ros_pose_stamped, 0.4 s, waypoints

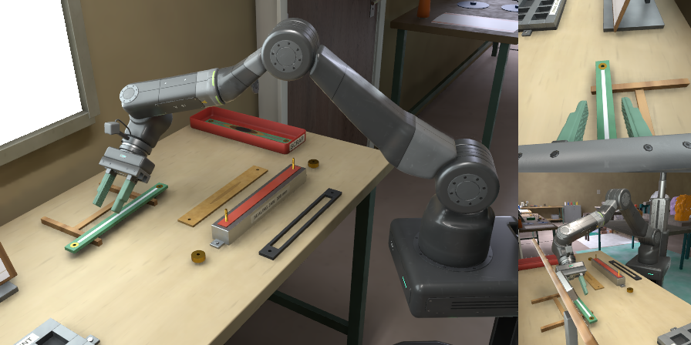R 808 -44 63, 39 66 -64, 86 -51 0, 44. Base. Camera 458 975 705, 2 -87 -49, -100 0 -3
pose: {position: {x: 0.8081, y: -0.0437, z: 0.0630}, orientation: {x: -0.789, y: -0.446, z: -0.368, w: 0.209}}
gripper: {position: 0.0441}
base: {forward: 0.0000, left: 0.0000, turn_left: 0.000}

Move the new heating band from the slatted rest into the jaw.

pose: {position: {x: 0.8071, y: -0.0448, z: 0.0286}, orientation: {x: -0.789, y: -0.446, z: -0.368, w: 0.209}}
base: {forward: 0.0000, left: -0.0001, turn_left: 0.000}
